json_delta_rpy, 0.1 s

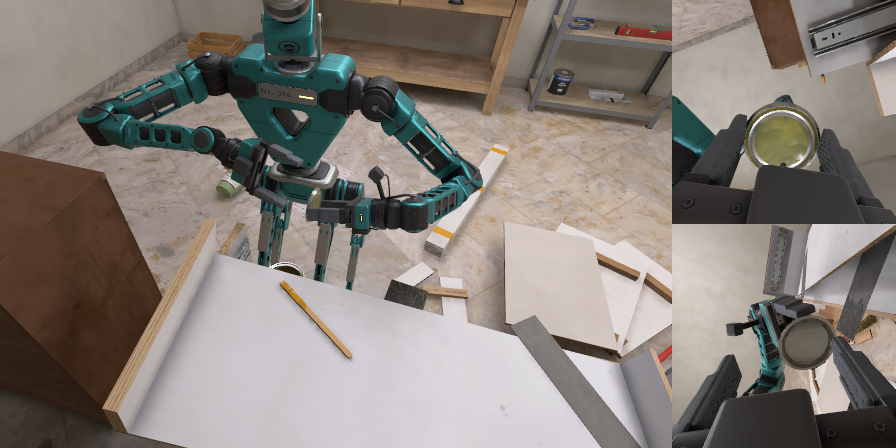R 336 85 294, 18 96 -21, 35 -26 -90, 94. L 345 159 240, 1 -98 -19, 88 -8 47, 73. Camera 976 353 846, -69 -17 -70, -26 96 3

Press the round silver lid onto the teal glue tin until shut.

{"right": {"position": {"x": 0.0, "y": 0.7, "z": -1.0}, "rotation": {"roll": 0.2, "pitch": -0.1, "yaw": 0.1}}, "left": {"position": {"x": -2.1, "y": -2.4, "z": 5.9}, "rotation": {"roll": -2.6, "pitch": 1.5, "yaw": 1.0}, "grip": 0.67}}
